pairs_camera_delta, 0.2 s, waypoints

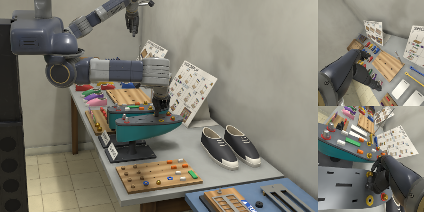R -10 40 1684, -5 92 38, 3 -38 93, 10, tips 17 29 106, 17 65 108, 6 43 74, -10 40 65, -21 39 59. L -133 -399 2075, -6 94 33, -1 33 -94, 96, tips 15 12 123, 21 -106 124, 4 -106 125, -13 -107 122, -28 -104 102. Base. Camera 753, 6 -94 -33

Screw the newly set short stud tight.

R: position x=-1 y=+1 z=+0 rotation rx=+0.9 ry=-14.7 rz=-5.2 thumb thumb_x=+0 thumb_y=+0 thumb_z=+0 index index_x=+0 index_y=+0 index_z=+0 middle middle_x=+0 middle_y=+1 middle_z=-1 ring ring_x=+0 ring_y=+0 ring_z=+0 little little_x=+1 little_y=+0 little_z=+1 | L: position x=-1 y=+0 z=+0 rotation rx=+0.0 ry=+0.1 rz=+0.0 | base forward=+1 left=+0 turn_left=+0.0
